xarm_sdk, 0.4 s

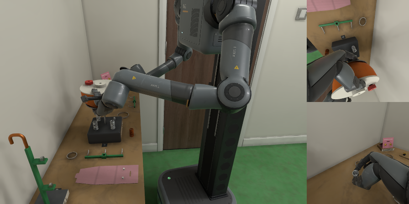R 490 -275 95, 57 25 -79, 40 -92 0, 6, tips 16 30 123, 25 61 124, 6 45 63, -13 42 57. L 555 61 229, 31 -94 10, 2 11 99, 69, tips 16 -15 123, 28 -99 124, 6 -101 124, -18 -102 121. Base. Camera 505 837 579, -22 -87 -44, -97 25 0
right.set_servo_cartesian([489.9, -275.3, 94.7, -179.7, -38.3, 23.2])
right.set_gripper_position(57)
right.move_thumb(16.3, 30.0, 123.3)
right.move_index(24.8, 60.9, 124.3)
right.move_middle(5.6, 45.0, 63.3)
right.move_ring(-13.5, 42.1, 56.8)
left.set_servo_cartesian([555.4, 61.2, 229.4, 84.3, 2.8, 18.2])
left.set_gripper_position(611)
left.move_thumb(16.4, -14.7, 123.3)
left.move_index(28.4, -99.3, 124.3)
left.move_middle(5.6, -101.0, 124.3)
left.move_ring(-17.6, -102.1, 120.9)
base.move(0.0, 0.0, 0.0)

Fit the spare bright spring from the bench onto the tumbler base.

right.set_servo_cartesian([460.4, -196.8, 120.4, -179.8, -32.6, 33.1])
right.set_gripper_position(0)
right.move_thumb(18.9, 39.9, 121.0)
right.move_index(23.8, 52.4, 121.6)
right.move_middle(5.6, 45.1, 63.1)
right.move_ring(-13.3, 41.4, 57.5)
left.set_servo_cartesian([555.0, 61.1, 230.8, 83.8, 3.2, 18.2])
left.set_gripper_position(479)
left.move_thumb(22.7, -56.7, 109.5)
left.move_index(26.9, -70.2, 125.3)
left.move_middle(4.6, -84.1, 124.4)
left.move_ring(-18.5, -93.8, 121.9)
